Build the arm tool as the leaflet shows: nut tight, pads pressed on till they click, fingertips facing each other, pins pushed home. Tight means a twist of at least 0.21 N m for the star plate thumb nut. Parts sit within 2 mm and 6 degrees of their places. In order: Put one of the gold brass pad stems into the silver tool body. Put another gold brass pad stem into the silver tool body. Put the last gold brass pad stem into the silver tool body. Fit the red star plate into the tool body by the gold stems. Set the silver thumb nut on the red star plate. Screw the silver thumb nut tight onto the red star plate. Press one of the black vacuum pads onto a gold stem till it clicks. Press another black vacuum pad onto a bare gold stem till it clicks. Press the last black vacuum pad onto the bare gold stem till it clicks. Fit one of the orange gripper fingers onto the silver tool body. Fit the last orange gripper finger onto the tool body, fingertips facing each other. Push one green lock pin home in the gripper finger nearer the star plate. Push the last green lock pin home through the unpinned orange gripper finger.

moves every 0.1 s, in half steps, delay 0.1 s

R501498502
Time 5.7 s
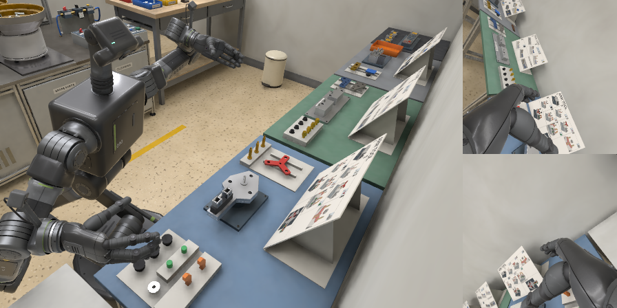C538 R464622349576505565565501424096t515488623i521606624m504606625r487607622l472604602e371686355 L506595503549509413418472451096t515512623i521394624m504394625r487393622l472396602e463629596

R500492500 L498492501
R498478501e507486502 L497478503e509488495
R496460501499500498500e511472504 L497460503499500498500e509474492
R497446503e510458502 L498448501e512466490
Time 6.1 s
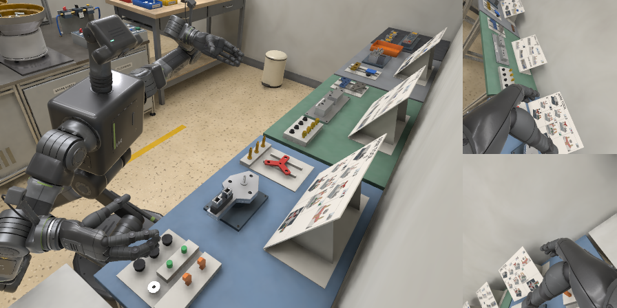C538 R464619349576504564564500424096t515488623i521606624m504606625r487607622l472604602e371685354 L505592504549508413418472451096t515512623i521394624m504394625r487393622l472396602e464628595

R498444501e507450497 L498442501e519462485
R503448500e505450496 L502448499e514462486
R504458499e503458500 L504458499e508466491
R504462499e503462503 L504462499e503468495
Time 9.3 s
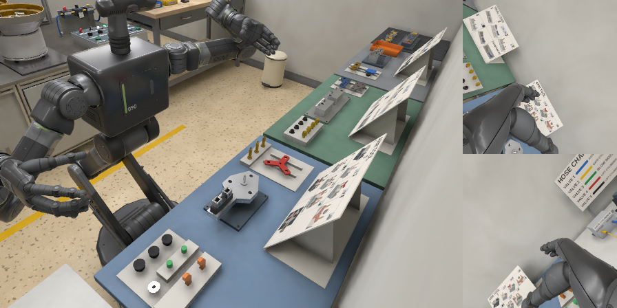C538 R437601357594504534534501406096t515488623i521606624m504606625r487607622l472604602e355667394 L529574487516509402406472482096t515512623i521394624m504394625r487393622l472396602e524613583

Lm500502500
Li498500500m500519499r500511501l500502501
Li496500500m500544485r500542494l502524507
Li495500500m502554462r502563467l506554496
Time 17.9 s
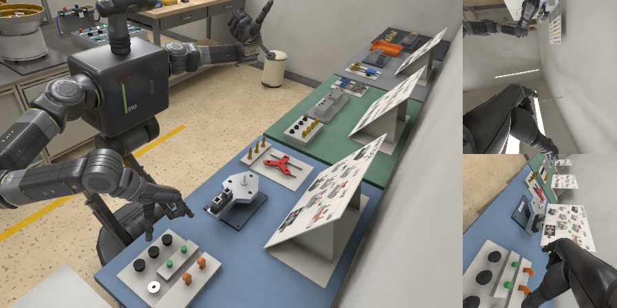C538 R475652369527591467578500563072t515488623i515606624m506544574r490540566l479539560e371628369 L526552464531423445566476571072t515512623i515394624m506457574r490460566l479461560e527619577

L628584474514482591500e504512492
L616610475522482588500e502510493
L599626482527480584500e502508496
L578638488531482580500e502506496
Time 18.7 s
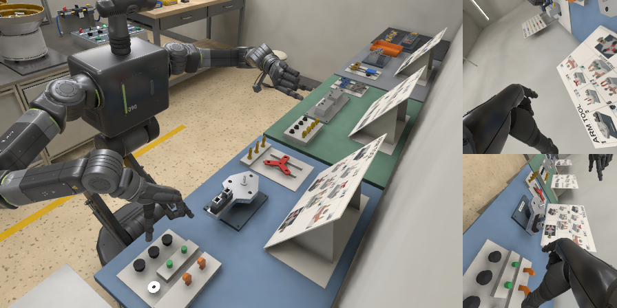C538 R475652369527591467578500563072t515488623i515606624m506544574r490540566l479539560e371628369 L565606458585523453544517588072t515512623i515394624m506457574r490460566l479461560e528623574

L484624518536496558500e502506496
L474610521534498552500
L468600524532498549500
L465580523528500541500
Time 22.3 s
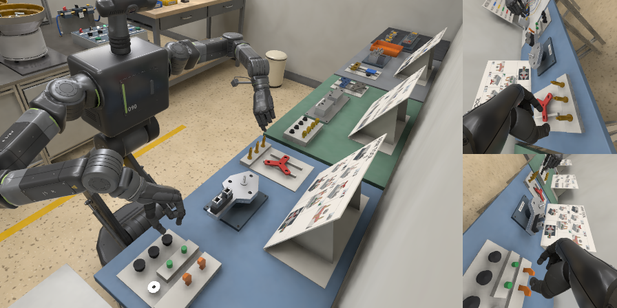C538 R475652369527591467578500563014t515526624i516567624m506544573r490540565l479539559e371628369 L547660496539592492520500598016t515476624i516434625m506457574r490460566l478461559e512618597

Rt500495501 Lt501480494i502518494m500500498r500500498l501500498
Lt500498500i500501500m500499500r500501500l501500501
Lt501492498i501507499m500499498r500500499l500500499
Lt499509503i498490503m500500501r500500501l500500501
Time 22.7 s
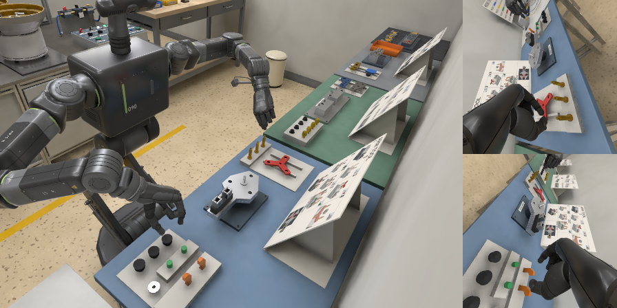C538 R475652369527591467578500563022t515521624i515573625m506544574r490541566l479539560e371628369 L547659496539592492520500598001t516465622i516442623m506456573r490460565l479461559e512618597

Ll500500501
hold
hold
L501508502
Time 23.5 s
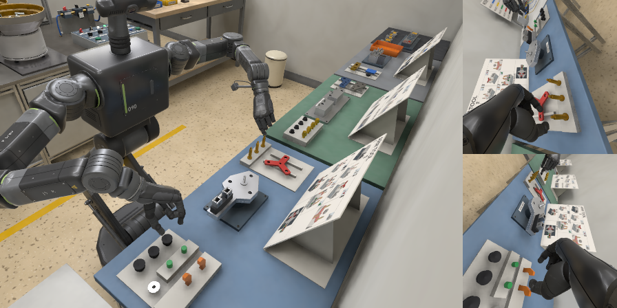C538 R475652369527591467578500563022t515521624i515573625m506544574r490541566l479539560e371628369 L547665497539592492519500598011t515472625i515435625m506457574r490460566l479461560e512618597

L500552503t500496500i500502500
L500536500t500494500i500504500
L499522498t500494500
L500508500t500495500i500504500
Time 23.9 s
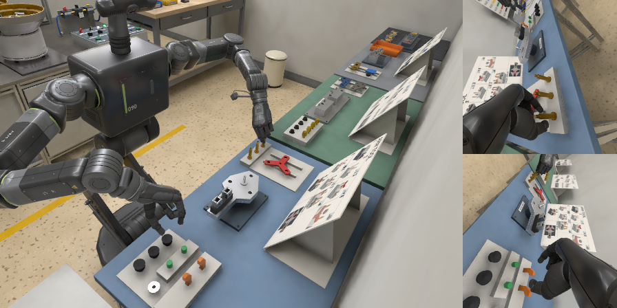C538 R475652369527591467578500563022t515521624i515573625m506544574r490541566l479539560e371628369 L548675497539592492519500598006t515468625i515438625m506457574r490460566l479461560e512620597

Lt500495500i500504500
Lt500495500i500504500
Lt500498499i500501499
Lt501494498i501505498m500500499r500500499l500500499
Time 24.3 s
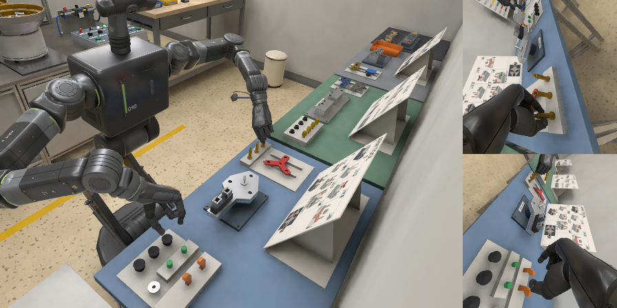C538 R475652369527591467578500563022t515521624i515573625m506544574r490541566l479539560e371628369 L548676497540592492519500598001t515464625i516440626m506457574r490460566l479461560e512620597

Lt501490496i501509497m500500497r500500497l500500497
Lt502489496i502511497l501500497
L499492498m500500497r500500497
L499484498t501490497m500500497r500500497l501499498
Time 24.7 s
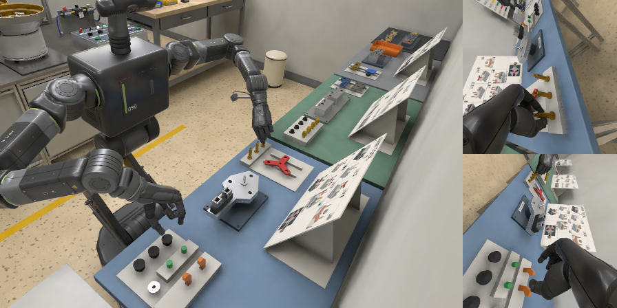C538 R475652369527591467578500563022t515521624i515573625m506544574r490541566l479539560e371628369 L548676497539592492519500598000t515463624i516441625m506457571r490460563l479461557e512620597

L499468498m500500497l500500498
L499450496m500500497r500500497l500500498
L495436481m500500497r500500497l500500498
L490432465500498500500
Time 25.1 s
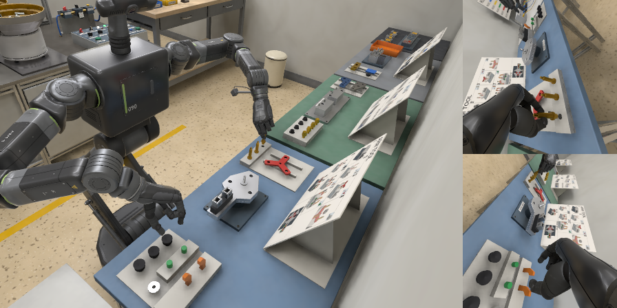C538 R475652369527591467578500563022t515521624i515573625m506544574r490541566l479539560e371628369 L547668496540591492519500598000t515463624i516441625m506456568r491460560l479461554e512619597

L484442439m500500497r499499497l500499498e544516449
L479456417500498500500e557522428
L478466402
L475472399502498499500m500499498r500499499l500499499
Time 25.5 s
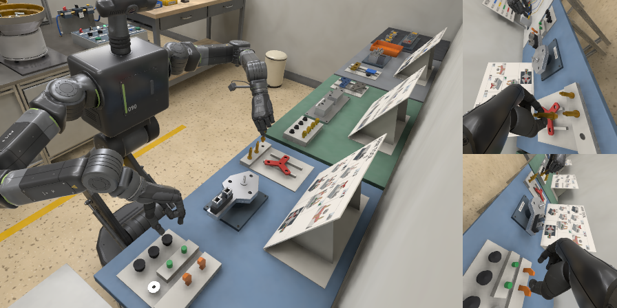C538 R475652369527591467578500563022t515521624i515573625m506544574r490541566l479539560e371628369 L544657482539592493518500598000t515463624i516441625m506456565r490459557l479460552e520622587

L474474398
L474474398499498498500
L474472398r500498499
L473474396499498498500
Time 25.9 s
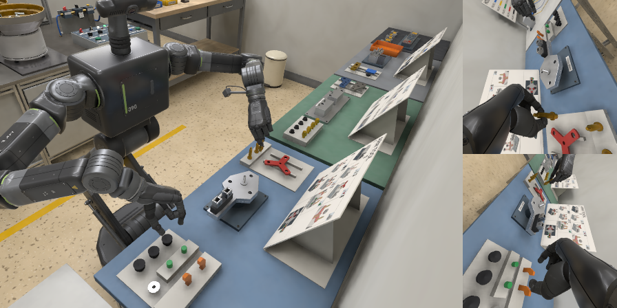C538 R475653369526591467578500563022t515521624i515573625m506544574r490541566l479539560e371628369 L539652461540591494516500599000t515463624i516441625m507455563r490458556l478459551e532627564

L473480396
L471486397500498500500e510492389
L473490396e503492392
L474496400499498498500e495492396
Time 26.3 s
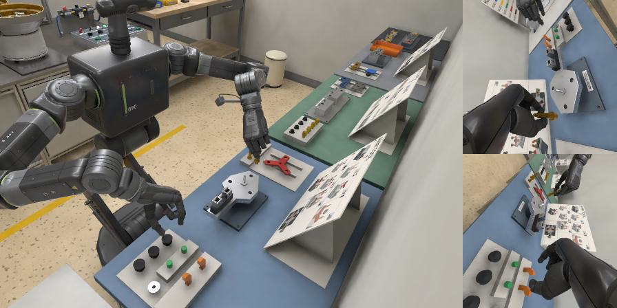C538 R475653369527591467578500563022t515521624i515573625m506544574r490541566l479539560e371628369 L534649438540592495515499599000t515463624i516441625m507455563r490457556l478459551e536627540

L477506411
L481514425497498500500
L487526452
L491536473
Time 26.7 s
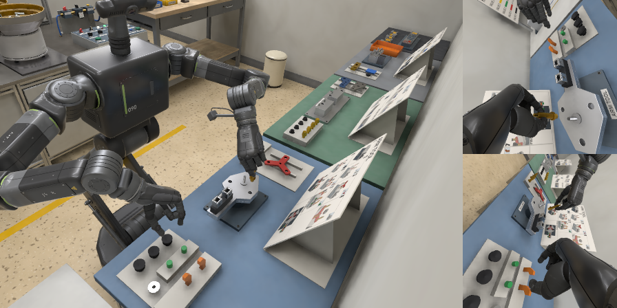C538 R475653369527591467578500563022t515521624i515573625m506544574r490541566l479539560e371628369 L529651420540591495514499599000t515463624i516441625m507455563r490457556l478459551e534626520

L496532488
L499522496
L500512500
hold
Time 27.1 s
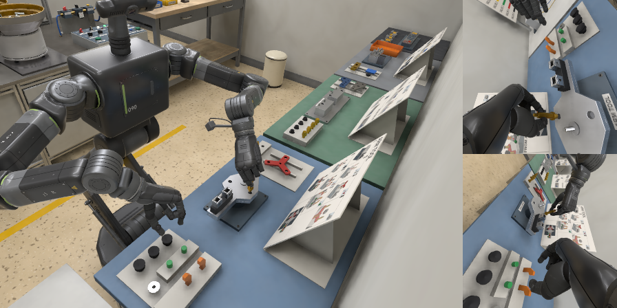C538 R475653369527591467578500563022t515521624i515573625m506544574r490541566l479539560e371628369 L529657417540591495513500599000t515463624i516441625m507455563r490457556l478459551e533630517

hold
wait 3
L501496504
hold
hold
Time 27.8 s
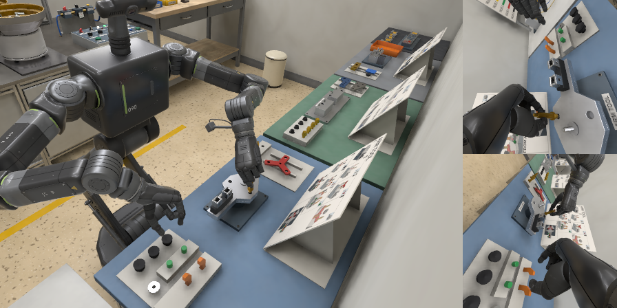C538 R475653369527591467578500563022t515521624i515573625m506544574r490541566l479539560e371628369 L529658417540591495514500599000t515463624i516441625m507455563r490457556l478459551e533630517

hold
L499498506496500501500
L501500507493500501500
hold
L500502503498500501500
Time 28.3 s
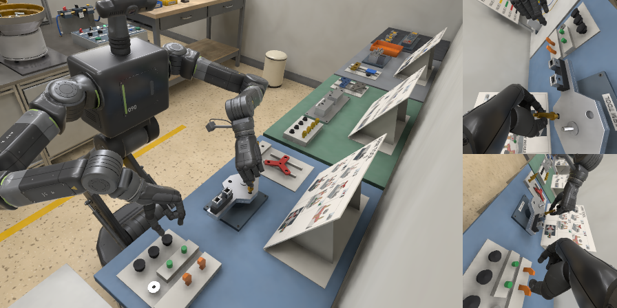C538 R475653369527591467578500563022t515521624i515573625m506544574r490541566l479539560e371628369 L529658417540591492514503599000t515463624i516441625m507455563r490457556l478459551e533631518

L498504501
L498506501
L500506503
L500506503
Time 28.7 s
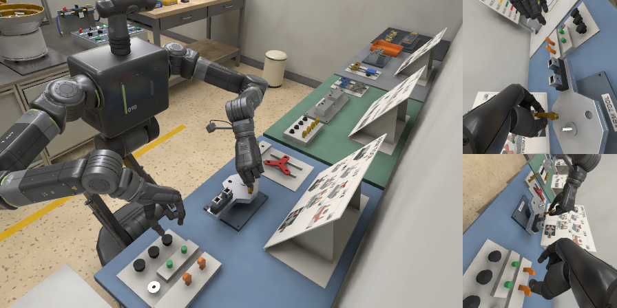C538 R475653369527591467578500563022t515521624i515573625m506544574r490541566l479539560e371628369 L529659417539592492514503599000t515463624i516441625m507455563r490457556l478459551e533632519

hold
hold
hold
L500500503
L500504503
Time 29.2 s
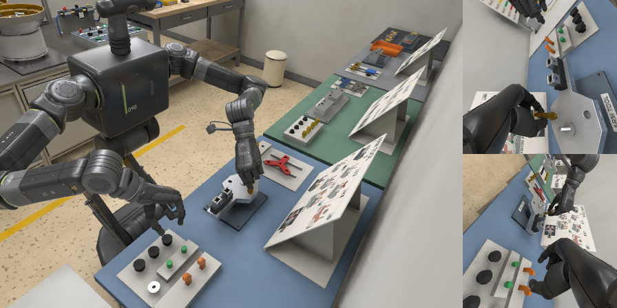C538 R475653369527591467578500563022t515521624i515573625m506544574r490541566l479539560e371628369 L529660417539592492514503599000t515463624i516441625m507455563r490457556l478459551e533633519

L500508503
L500506503
hold
L500500503i501511496
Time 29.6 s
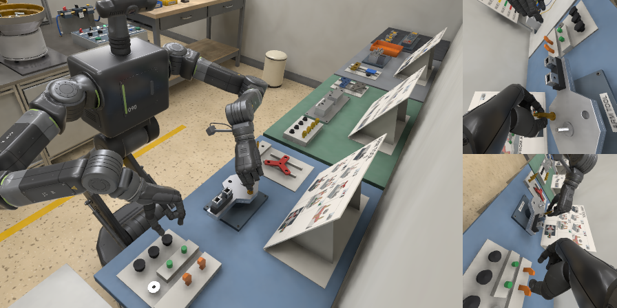C538 R475653369527591467578500563022t515521624i515573625m506544574r490541566l479539560e371628369 L529662417539592492514503599000t515463624i516441625m507455563r490457556l478459551e533634519

hold
hold
L500496503t501493498i501508497
Lt500497499i500503499
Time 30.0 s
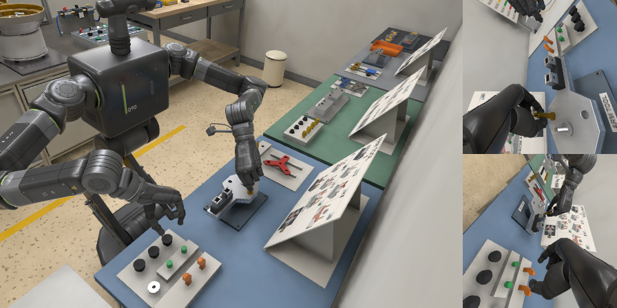C538 R475653369527591467578500563022t515521624i515573625m506544574r490541566l479539560e371628369 L529662417539592492514503599000t515463624i516442625m507455563r490457556l478459551e533634519

L500494503t500501500i500499500
L500494503t500501500i500499500
L500484503t500502500i500498500
L499472506t500502500i499498500
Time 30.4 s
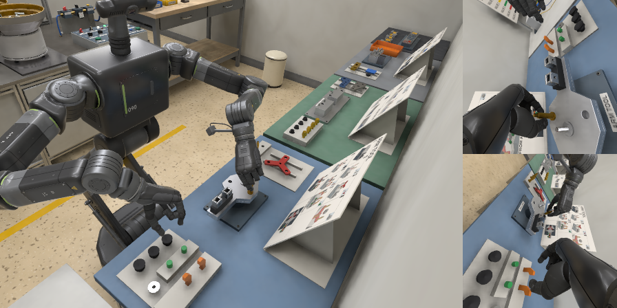C538 R475653369527591467578500563022t515521624i515573625m506544574r490541566l479539560e371628369 L529661417539592492514503599002t515465624i516440625m507455563r490457556l478459551e533633519

L500456516t500506500i499494500m500500502r500501501l500501501
L504452533t500506500i499496500r500501502l500501504
L511460561i500497500m500501507r500502506l500501503
L515478588500502500500m500501504r500501504l501501506e514486581
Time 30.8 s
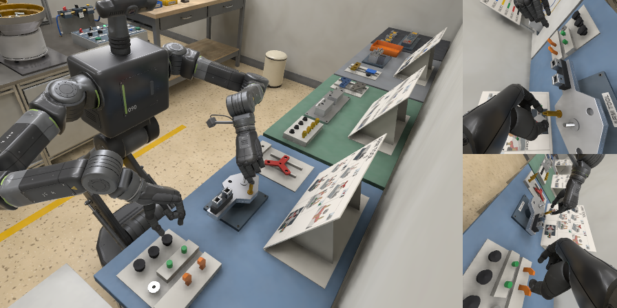C538 R475653369527591467578500563022t515521624i515573625m506544574r490541566l479539560e371628369 L529654420540591492514503599010t515470624i515435625m507455564r490458557l478459553e534630521

L518490609m500502505r500503504
L519496616503502500500m500501504r500502504l501501504
L518504614503504500500
L516512613503504500500m500500502
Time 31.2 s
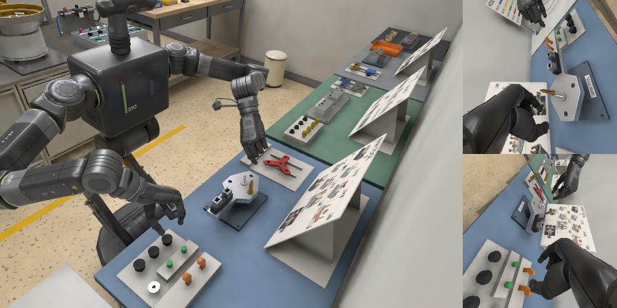C538 R475653369527591467578500563022t515521624i515573625m506544574r490541566l479539560e371628369 L533651441540591491515503599011t515472624i515434625m507458571r490461563l479461558e536628541

L518520614m500499502r500499501
L518526614503502500500r500499501
L516530613504502502500r500499501
L518532609
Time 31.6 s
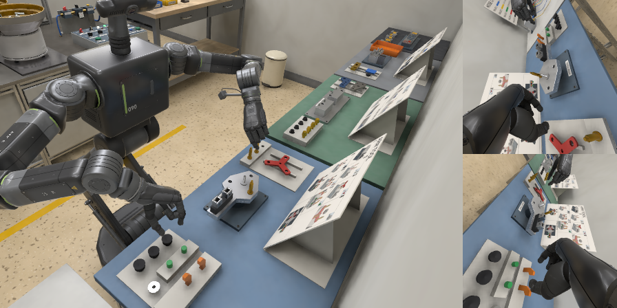C538 R475653369527591467578500563022t515521624i515573625m506544574r490541566l479539560e371628369 L536655464540591491517502599011t515472624i515434625m507457573r490460565l479461559e530628567

L515536596501502502500
L512540575
L508536548503502500500
L504528525
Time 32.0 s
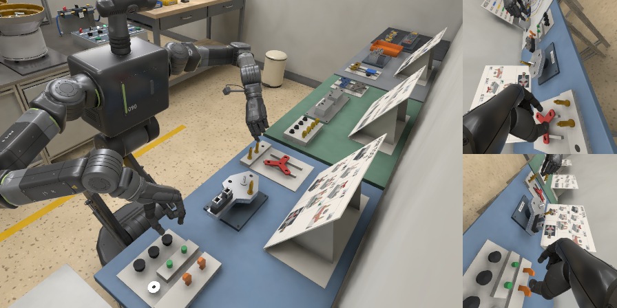C538 R475652369527591467578500563022t515521624i515573625m506544574r490541566l479539560e371628369 L539663484539592492518501598012t515472624i515434625m507457574r490460566l479461559e519624588

L501514507
hold
hold
hold
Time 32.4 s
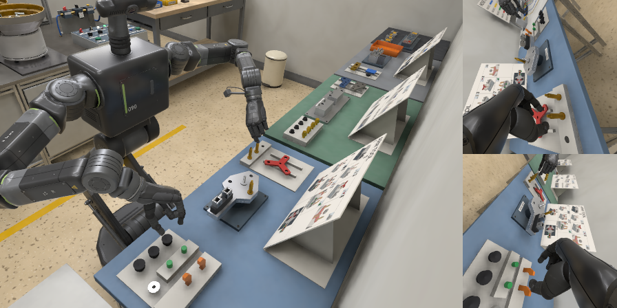C538 R475652369527591467578500563022t515521624i515573625m506544574r490541566l479539560e371628369 L540667487539592493519500598012t515472624i515434625m507457574r490460566l479461559e517623591

hold
hold
L500500497
hold
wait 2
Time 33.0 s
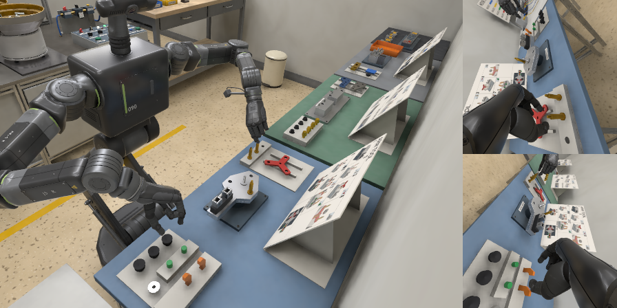C538 R475652369527591467578500563022t515521624i515573625m506544574r490541566l479539560e371628369 L540667487539592493519500598012t515472624i515434625m507457574r490460566l479461559e518624590

L500510500
L500522500
L500534500
L500536500t500497500i500502500
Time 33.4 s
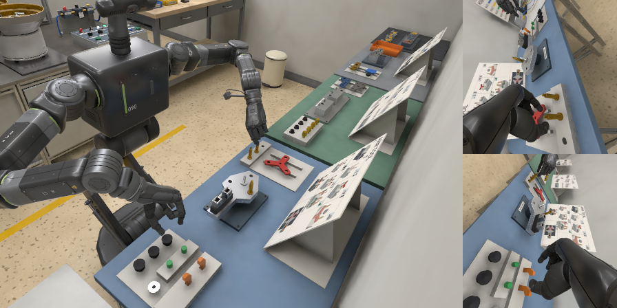C538 R475652369527591467578500563022t515521624i515573625m506544574r490541566l479539560e371628369 L540670487539592493519500598012t515472624i515434625m507457574r490460566l479461559e518624590

L500530500t500495500i500505500
L500520500t500495500
Lt500495500i500505500
Lt500496500i500505500
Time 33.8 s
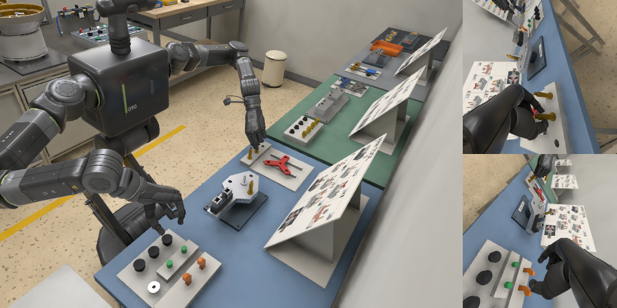C538 R475652369527591467578500563022t515521624i515573625m506544574r490541566l479539560e371628369 L540676487539592493519500598005t515467624i515439625m507457574r490460566l479461559e518626590

Lt500495500i500505500
Lt501500500
Lt501496498i501504498
Lt501491497i501508497m500500498r500500498l500499498
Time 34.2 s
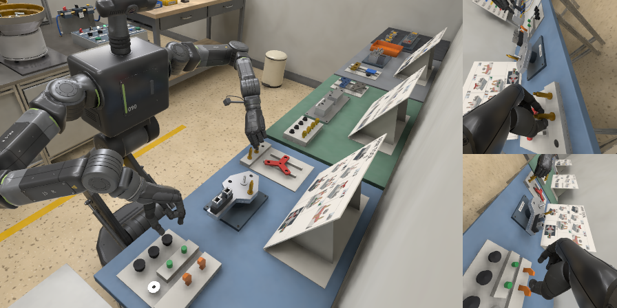C538 R475652369527591467578500563022t515521624i515573625m506544574r490541566l479539560e371628369 L540676487539592493519500598002t515466625i516442626m507457574r490460566l479461559e517626590

Lt501487496i502510496m500500497r500500497l501500497
Lm500500497l501500497
Li502511496m500500497r500500497l501500497
L500492500m500500497r500500497
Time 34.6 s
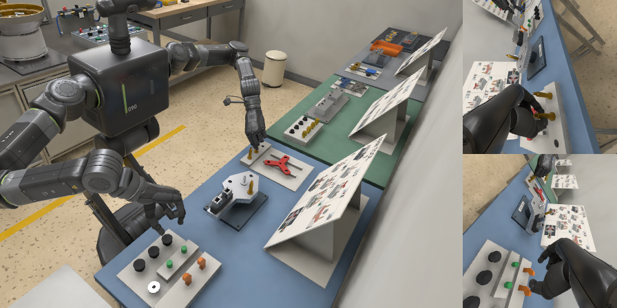C538 R475652369527591467578500563022t515521624i515573625m506544574r490541566l479539560e371628369 L540676487539592493519500598000t515464624i516442625m507456571r490460563l479461556e517626590

L500484500m500500497l500500498
L499464498m500500497r500500497l500500498
L495444494
L488430479m500500497r499499498l500499498e518488481
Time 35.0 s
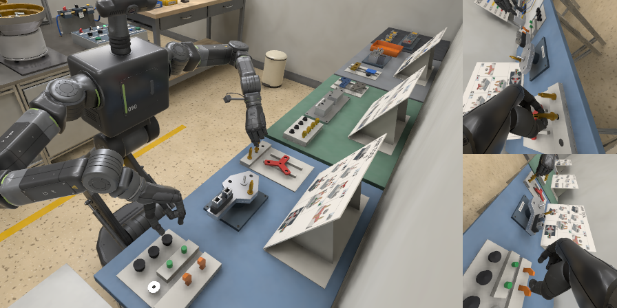C538 R475652369527591467578500563022t515521624i515573625m506544574r490541566l479539560e371628369 L540671486539592493519500598000t515464624i516443625m507456567r491460559l479461554e518625590

L480426459500498500500
L468436435
L459450417500498500500m500499498r500499499l500499499
L455458406500498500500
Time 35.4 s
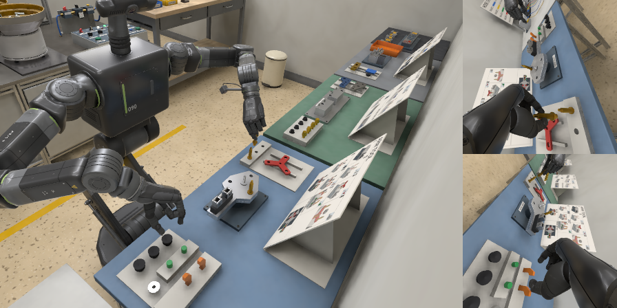C538 R475652369527591467578500563022t515521624i515573625m506544574r490541566l479539560e371628369 L535657476539592493518500598000t515464624i516443625m507456565r490459558l479460552e524625582

L454460401500496500500
L454466401r500499499l500499499
L451472401499498498500
L450482399499498498500e518494375
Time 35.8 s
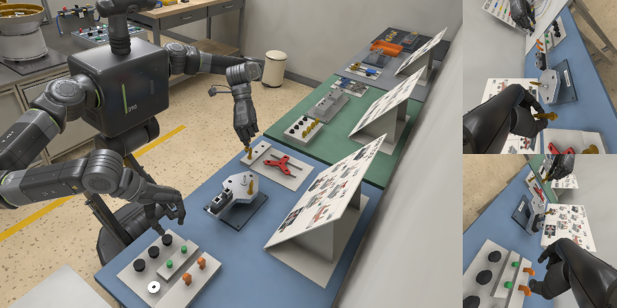C538 R475653369526591467578500563022t515521624i515573625m506544574r490541566l479539560e371628369 L526650455539592494516500599000t515464624i516443625m507455563r490458556l478458551e534627556

L449492402
L456502410
L461514423499498498500
L472526446
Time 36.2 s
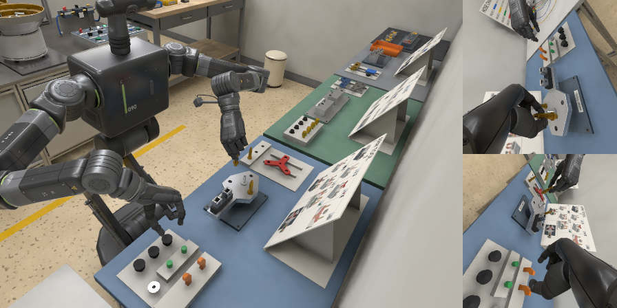C538 R475653369527591467578500563022t515521624i515573625m506544574r490541566l479539560e371628369 L516650435539592495515499599000t515464624i516443625m507455563r490458556l478458551e536627530

L481536469
L492534486498500501500
L496524495
L498512501
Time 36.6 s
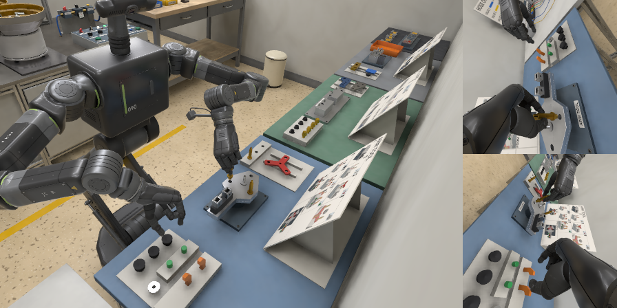C538 R475653369527591467578500563022t515521624i515573625m506544574r490541566l479539560e371628369 L513657428539592495514500599000t515464624i516443625m507455563r490458556l478458551e534630521

hold
L500498503
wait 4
L499496506
hold
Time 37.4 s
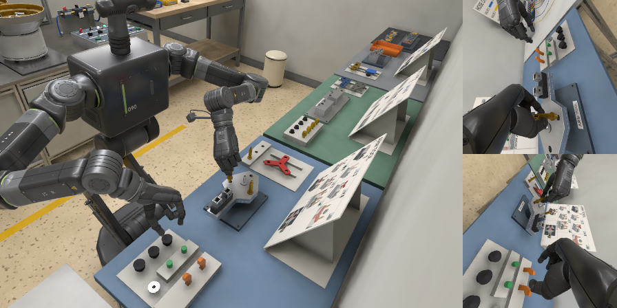C538 R475653369527591467578500563022t515521624i515573625m506544574r490541566l479539560e371628369 L512658428539592495514500599000t515464624i516443625m507455563r490458556l478458551e533632521

hold
hold
L503500503
L504502505497500500500
L503504503
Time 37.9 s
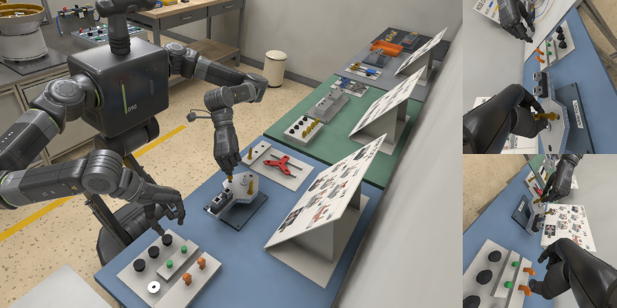C538 R475653369527591467578500563022t515521624i515573625m506544574r490541566l479539560e371628369 L513658428539592494514500599000t515464624i516443625m507455563r490458556l478458551e534632522

L500502503
L500502503
L500504503
L500506503
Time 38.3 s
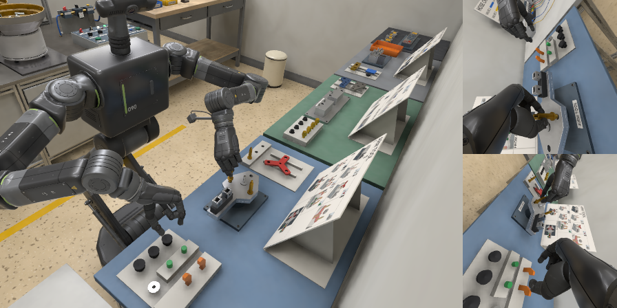C538 R475653369527591467578500563022t515521624i515573625m506544574r490541566l479539560e371628369 L513659428539592494514501599000t515464624i516443625m507455563r490458556l478458551e533633523

L500506503
hold
hold
hold
